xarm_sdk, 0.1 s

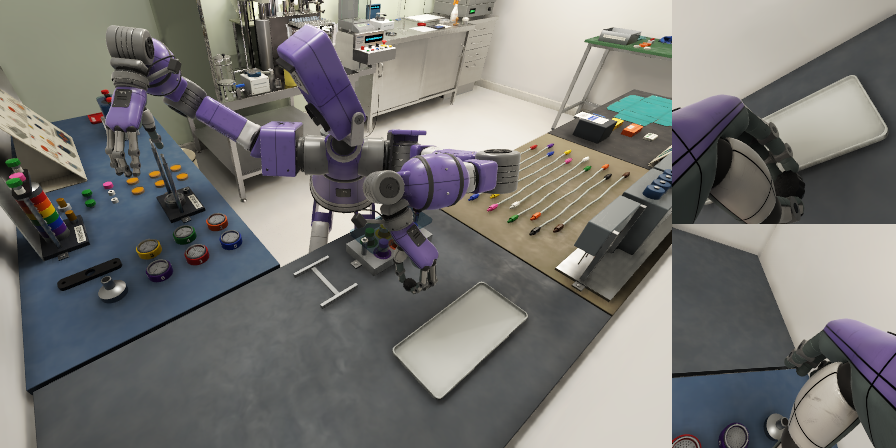R 402 -418 307, 0 0 -100, 100 0 0, 96, tips 15 -12 123, 21 106 124, 4 106 125, -13 107 122. L 533 165 95, 1 0 -100, -60 -80 -1, 20, tips 15 -29 124, 24 -64 125, 6 -64 125, -10 -42 56. Base. Camera 1034 27 672, -77 -4 -64, -6 100 1
right.set_servo_cartesian([402.1, -417.9, 307.0, -180.0, 0.0, 90.0])
right.set_gripper_position(850)
right.move_thumb(14.9, -12.1, 123.1)
right.move_index(21.1, 105.7, 124.2)
right.move_middle(3.9, 106.3, 125.3)
right.move_ring(-12.6, 106.7, 121.6)
left.set_servo_cartesian([533.2, 165.4, 95.1, -179.6, -0.6, -37.0])
left.set_gripper_position(175)
left.move_thumb(14.6, -29.3, 123.8)
left.move_index(24.1, -63.7, 125.0)
left.move_middle(5.9, -64.5, 124.8)
left.move_ring(-10.0, -42.1, 56.1)
base.move(0.0, 0.0, 0.0)

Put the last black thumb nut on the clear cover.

right.set_servo_cartesian([402.2, -417.9, 307.0, -180.0, 0.0, 90.0])
left.set_servo_cartesian([479.9, 130.5, 107.1, -179.9, -0.3, -26.0])
left.set_gripper_position(44)
left.move_thumb(16.1, -44.6, 119.1)
left.move_index(22.7, -55.3, 122.4)
left.move_middle(5.4, -56.5, 121.9)
left.move_ring(-10.0, -42.1, 56.0)
base.move(-0.1, 0.0, 0.0)
